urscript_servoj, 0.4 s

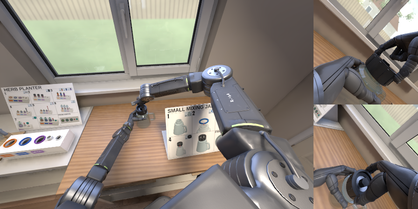R joints 97 43 -115 96 58 -52 71, 599 -195 954, -3 0 -100, 100 -2 -3, 67, tips 11 1 105, 20 80 106, 6 80 105, -8 33 50, -18 33 44. L joints 39 -10 -47 39 150 -20 -43, 602 -193 894, 1 -100 -7, -100 -1 0, 81, tips 13 10 103, 18 -83 105, 4 -85 107, -10 -87 103, -23 -88 85. Torso joints 757. Base. Head -29 43. Camera 126 -43 1433, 64 -36 -68, -49 -87 0
servoj([1.6979, 0.7514, -2.0084, 1.6829, 1.0039, -0.9114, 1.2389]) # right
rq_move(44) # right
set_thumb([0.011, 0.001, 0.105]) # right
set_index([0.020, 0.080, 0.106]) # right
set_middle([0.006, 0.080, 0.105]) # right
set_ring([-0.008, 0.033, 0.050]) # right
set_little([-0.018, 0.033, 0.044]) # right
servoj([0.6871, -0.1674, -0.8127, 0.6721, 2.6242, -0.3474, -0.7445]) # left
rq_move(0) # left
set_thumb([0.013, 0.010, 0.103]) # left
set_index([0.018, -0.083, 0.105]) # left
set_middle([0.004, -0.085, 0.107]) # left
set_ring([-0.010, -0.087, 0.103]) # left
set_little([-0.023, -0.088, 0.085]) # left
set_torso([0.757])
set_base([0.000, 0.000, 0.0000])
set_head([-0.5129, 0.7418])

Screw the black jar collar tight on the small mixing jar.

servoj([1.7444, 0.3947, -2.1339, 1.4108, 1.2650, -1.4500, 2.1764]) # right
rq_move(90) # right
set_thumb([0.016, 0.013, 0.106]) # right
set_index([0.020, 0.074, 0.107]) # right
set_middle([0.005, 0.072, 0.105]) # right
set_ring([-0.008, 0.035, 0.048]) # right
set_little([-0.018, 0.034, 0.044]) # right
servoj([0.6919, -0.1768, -0.8047, 0.6498, 2.6264, -0.3594, -0.7526]) # left
rq_move(46) # left
set_thumb([0.011, -0.025, 0.104]) # left
set_index([0.017, -0.056, 0.106]) # left
set_middle([0.004, -0.069, 0.107]) # left
set_ring([-0.009, -0.079, 0.105]) # left
set_little([-0.023, -0.089, 0.086]) # left
set_base([0.000, 0.000, -0.0001])
set_head([-0.5102, 0.7413])
